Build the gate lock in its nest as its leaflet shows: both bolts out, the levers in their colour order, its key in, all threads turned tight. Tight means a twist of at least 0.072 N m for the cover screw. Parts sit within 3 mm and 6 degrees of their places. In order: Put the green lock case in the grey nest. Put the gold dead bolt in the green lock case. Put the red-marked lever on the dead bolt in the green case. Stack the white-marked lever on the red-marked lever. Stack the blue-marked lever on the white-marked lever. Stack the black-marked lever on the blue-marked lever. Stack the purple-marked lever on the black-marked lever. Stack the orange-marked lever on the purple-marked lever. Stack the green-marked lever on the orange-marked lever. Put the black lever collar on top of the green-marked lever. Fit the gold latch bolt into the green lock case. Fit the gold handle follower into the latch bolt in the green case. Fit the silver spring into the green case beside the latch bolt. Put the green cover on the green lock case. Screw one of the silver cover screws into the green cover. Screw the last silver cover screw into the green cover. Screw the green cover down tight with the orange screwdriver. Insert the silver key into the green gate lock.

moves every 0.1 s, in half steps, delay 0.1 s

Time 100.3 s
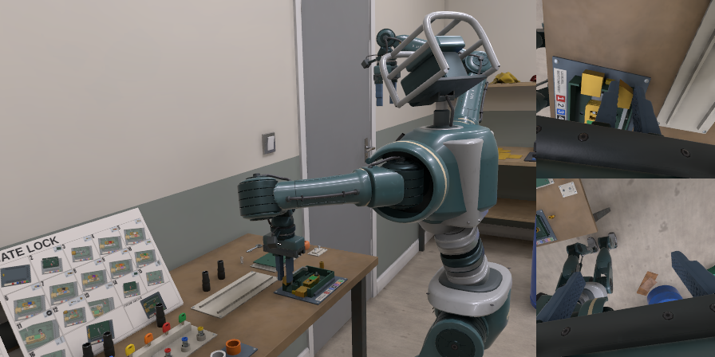C511 R602521650501600500558500581110e668494625 L507634551500600500418500558018e494555481

hold
hold
L501504502502502501500
L501510502
hold
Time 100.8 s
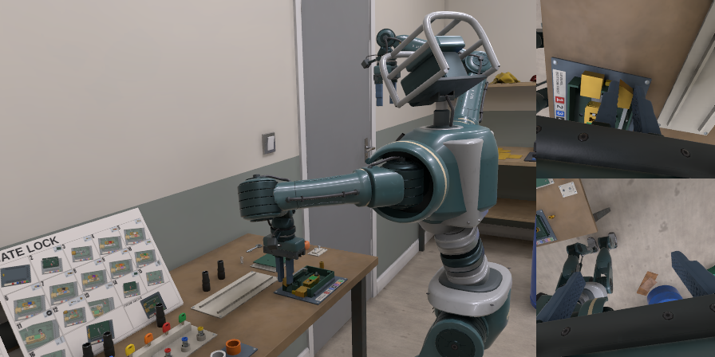C511 R602521650501600500558500581110e668494625 L507635551500600501419500558018e494556481

hold
hold
hold
L498510499
L499520498e499504502
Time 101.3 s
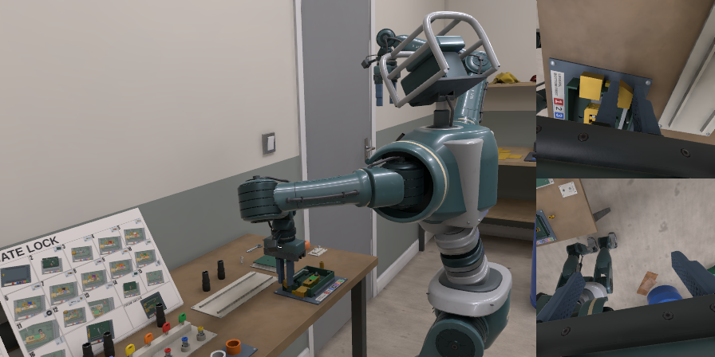C511 R602521650501600500558500581110e668494625 L507637551500600501419499558018e494556481

L501516498e499502502
Le499498502
hold
hold
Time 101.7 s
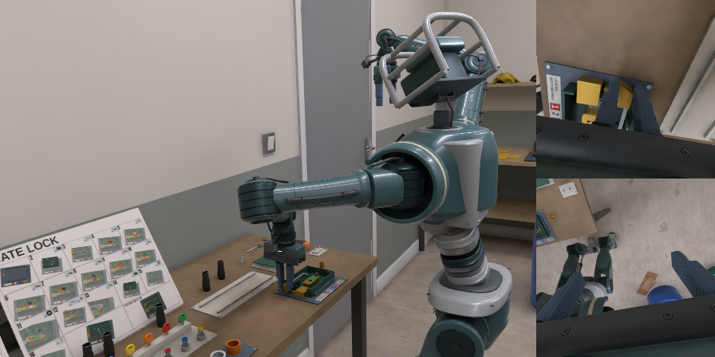C511 R602521650500600500558500581110e667494625 L507639551500600501419499559018e494556481

L499506502501500498500
L499510502
hold
L500502500
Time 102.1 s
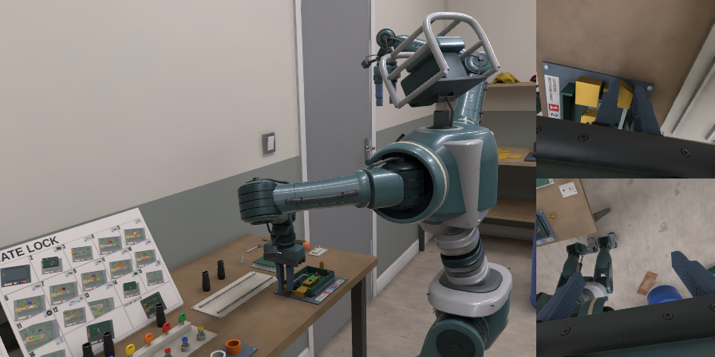C511 R602521650501600500558500581110e667494625 L507640551500600501419500559018e494557482

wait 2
L500502500
L500504500
L500504500
hold
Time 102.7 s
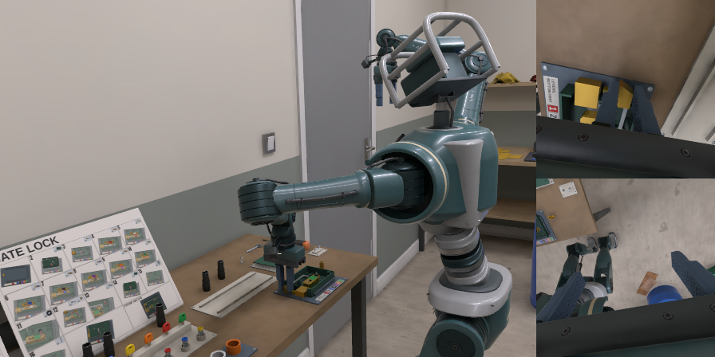C511 R602521650501600500558500581110e667494625 L507641551501600501419500559018e494557482

hold
hold
L500500500498500499510
L500500500498500499508
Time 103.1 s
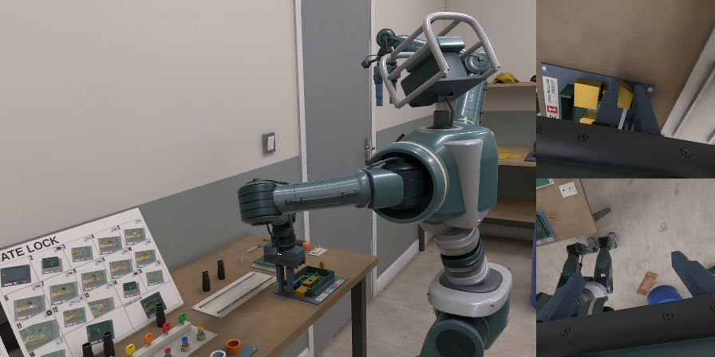C511 R602521650501600500558500581110e667494625 L507641551501600500419500558023e494557482

L500500500500500500500
hold
L492500490
L481500470500498500500
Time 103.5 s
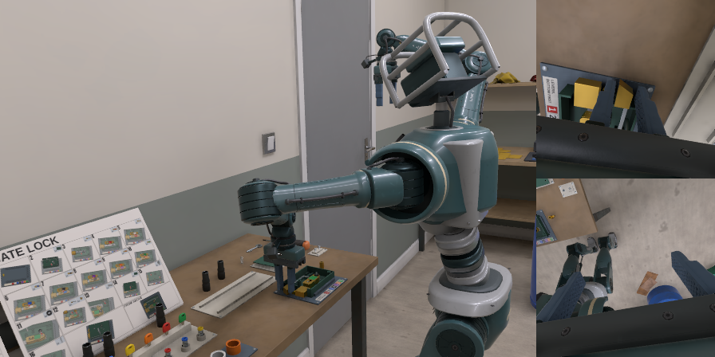C511 R602521650501600500558500581110e667494625 L507641551501600500419500559026e494557481

L479500465
L487500480
L492500498
L492500508
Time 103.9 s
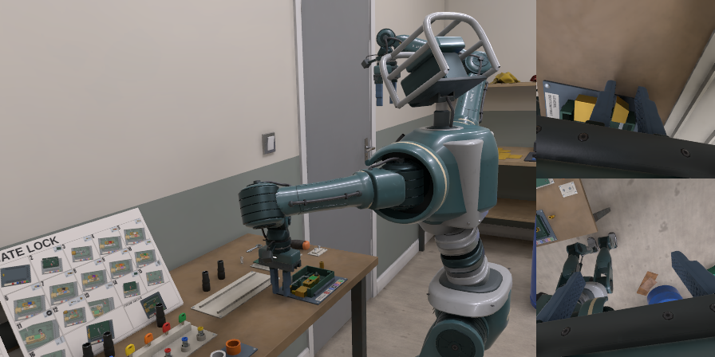C511 R602521650501600500558500581110e667494625 L503641546501600500418500558026e495557476

L494500513
L502500515
L510500515
L510500515
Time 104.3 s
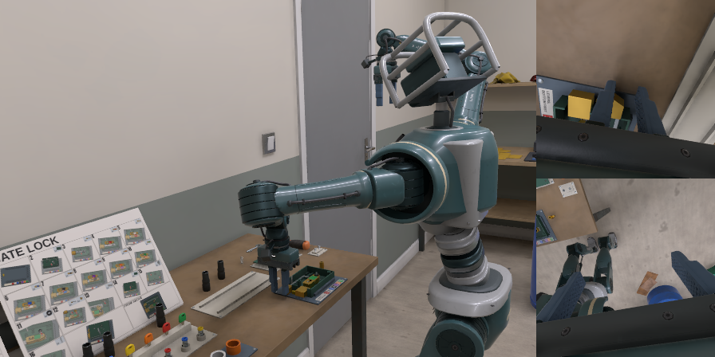C511 R602521650501600500558500581110e667494625 L504641549501600500418500558026e494557479

L508500510
hold
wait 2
L501500502
hold
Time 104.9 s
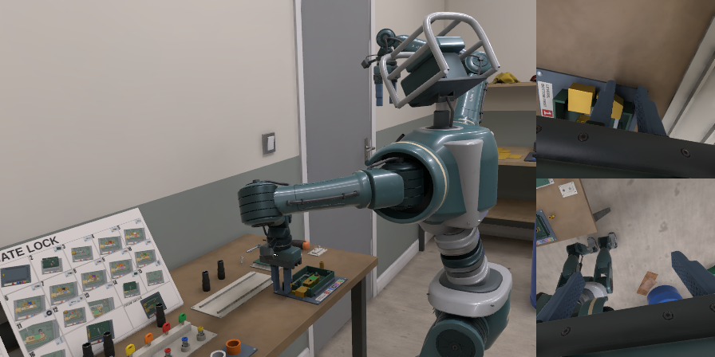C511 R602521650501600500558500581110e667494625 L504641550500600500418500558026e494558481

L501500502
hold
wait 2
L497496495
L496490493
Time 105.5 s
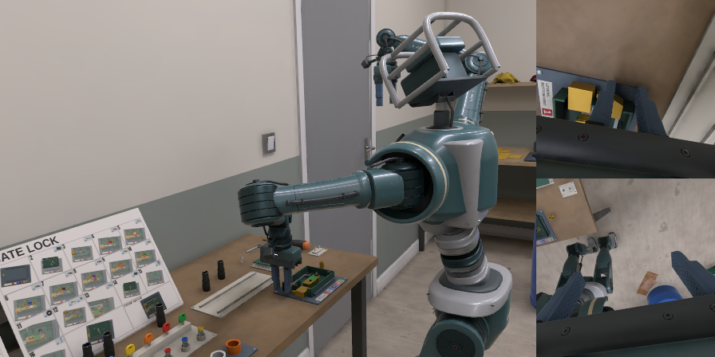C511 R602521650501600500558500581110e667494625 L505641551501600500418500558026e494558481

L495470495
L501452502500506500503e499472496
L518456526502532499500
L538474552505562495500
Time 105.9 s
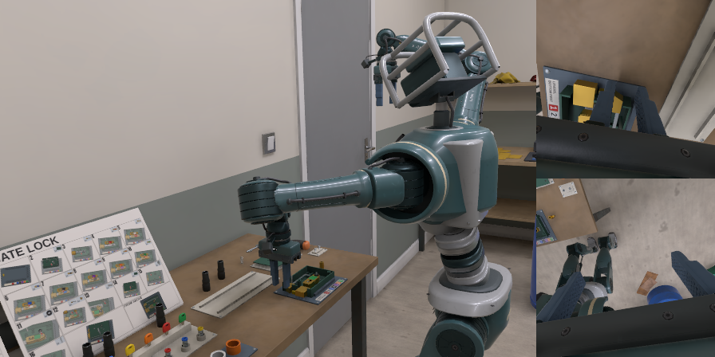C511 R602521650501600500558500581110e667494625 L504634550501600501421500561029e494553480

L552490568505586491500
L558496576505596489500e495502579
L561500579506600487500
L561500579504602487500
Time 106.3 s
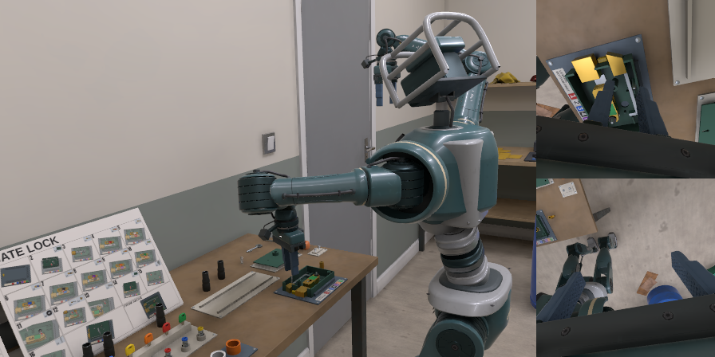C511 R602521650501600500558500581110e667494625 L515632565508600502472501596029e493554496

L560500575499602487500
L558500574497600487500
L558500574495602486500e535512613
L556502569495598488500e545510614
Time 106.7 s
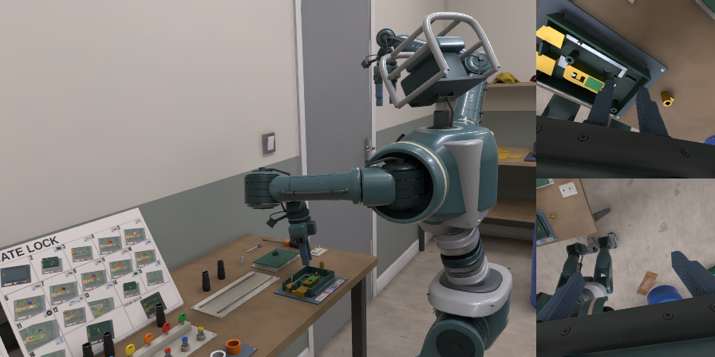C511 R602521650501600500558500581110e667494625 L528632581517598491544501590029e498558519

L548512561494586492500
L537520547495568495500
L520516526497538497500
L506506510500514500500
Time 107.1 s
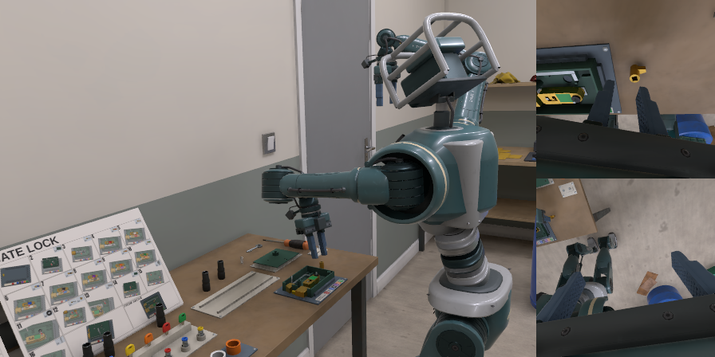C511 R602521651501600500558500581110e667494625 L537634593514597478586500552029e507562536

hold
hold
hold
hold
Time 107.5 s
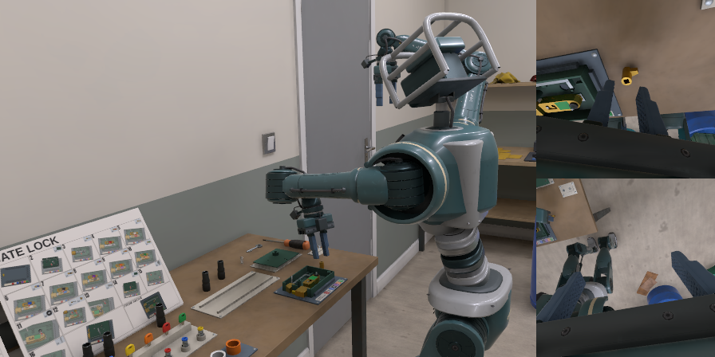C511 R602521650501600500558500581110e667494625 L538635593513597478587500550029e507562536

L500520500
L498538501
L499534502498502499500
L499516502
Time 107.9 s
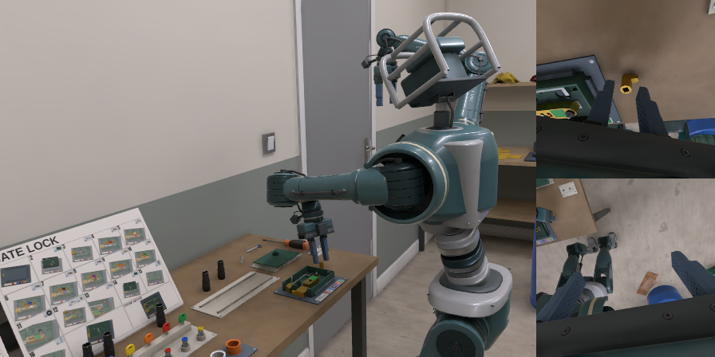C511 R602521650501600500558500581110e667494625 L537640594513597477587500549029e508565537

L500506500500500500500
hold
hold
hold
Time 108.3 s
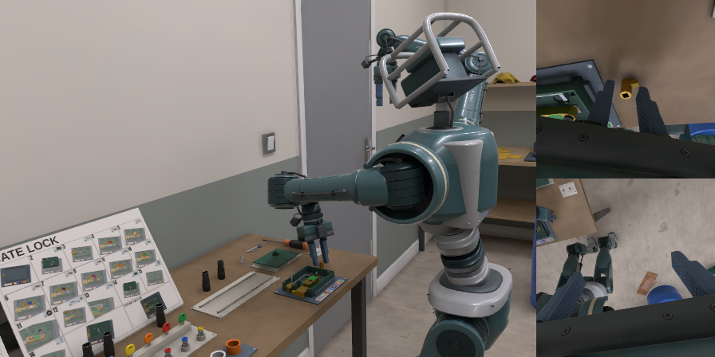C511 R602521650501600500558500581110e667494625 L537641593513597477587500549029e508565537

L500500500500500500480
hold
hold
hold
hold
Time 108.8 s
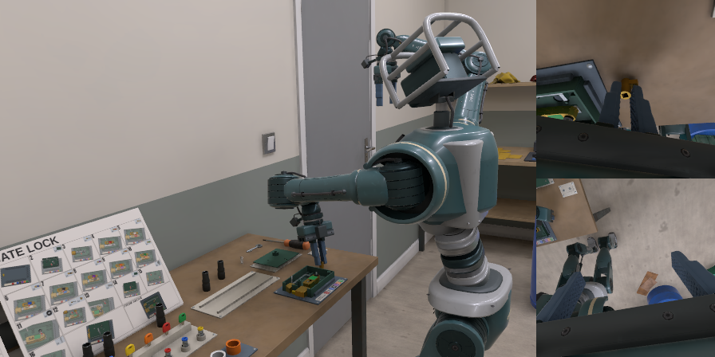C511 R602521650501600500558500581110e667494625 L537641593513597477587500549013e508565537

hold
L500498500
L502486501
L500470500
L494450490e487466488
L487440473500494500500e476458473
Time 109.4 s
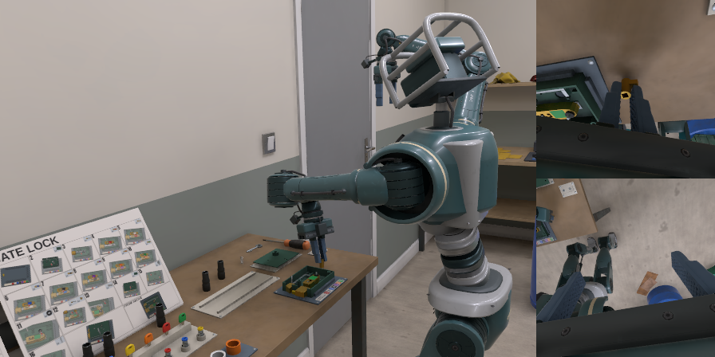C511 R602521650501600500558500581110e667494625 L537637593513597477587500550013e507562536

L473450449500476500500
L460472427500456500500
L454492417501448498500
L456506419499452498500
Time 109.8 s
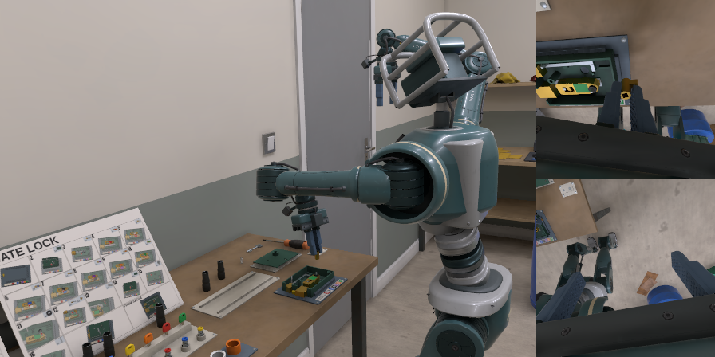C511 R602521650501600500558500581110e667494625 L531628581517597481574500567013e498557519

L466530437498466499500e478504428
L478546461498482499500e491516458
L490534483e497512482
L495514495500498500500e499504496
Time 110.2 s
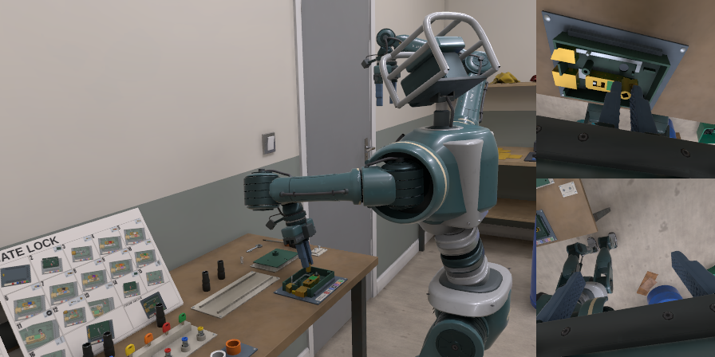C511 R602521650501600500558500581110e667494625 L524634570522596485558500581013e495559508

hold
hold
L499512502
L499524504
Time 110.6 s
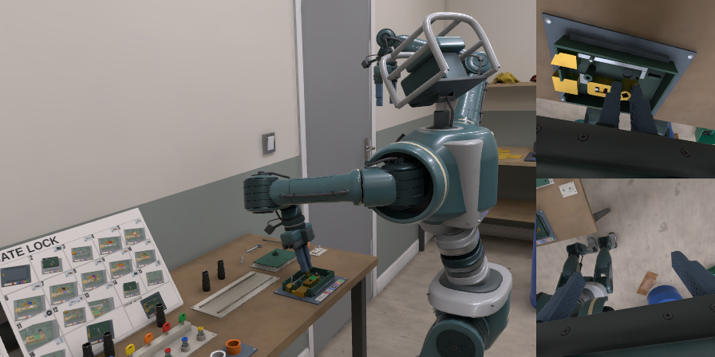C511 R602521650501600500558500581110e667494625 L524635570522597485558500582013e495559508

L499520502
hold
hold
L500504500499500502500
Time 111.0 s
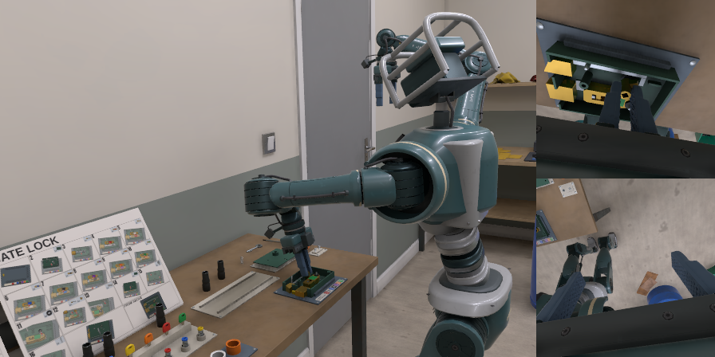C511 R602521650501600500558500581110e667494625 L524638570522596485558500582013e495561509

L500510500
hold
L500504500
hold
